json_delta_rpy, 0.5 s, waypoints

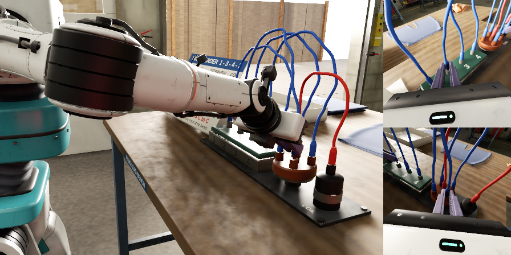R 627 -246 120, 71 42 -56, 51 -86 0, 13. L 631 62 114, 73 -40 -56, -49 -87 0, 13. Base. Camera 190 -866 380, 28 92 -28, 96 -30 0

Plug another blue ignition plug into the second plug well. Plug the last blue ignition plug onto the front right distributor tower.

{"right": {"position": {"x": 0.0, "y": 0.0, "z": -10.7}, "rotation": {"roll": -0.2, "pitch": 0.2, "yaw": -0.1}, "grip": 0.00}, "left": {"position": {"x": 0.2, "y": 1.1, "z": -12.1}, "rotation": {"roll": 0.1, "pitch": 0.5, "yaw": 0.0}, "grip": 0.00}, "base": {"forward": -0.1, "left": 0.0, "turn_left": 0.0}}
